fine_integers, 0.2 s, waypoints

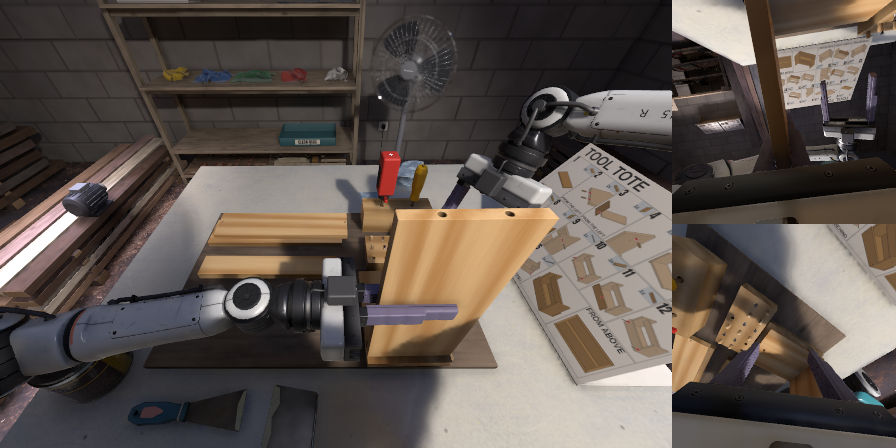R 493 -237 152, -17 30 -94, -88 -47 1, 89. L 334 -147 211, 2 -100 0, 100 2 0, 15. Base. Head 0 43. Camera 152 0 528, 73 0 -68, 0 -100 0
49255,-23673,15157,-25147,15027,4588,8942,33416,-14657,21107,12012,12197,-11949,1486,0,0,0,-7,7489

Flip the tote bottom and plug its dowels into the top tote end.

52879,-22013,11359,-23960,16850,3951,6022,33381,-14405,22310,11984,12239,-12009,0,16,0,2,18,7487
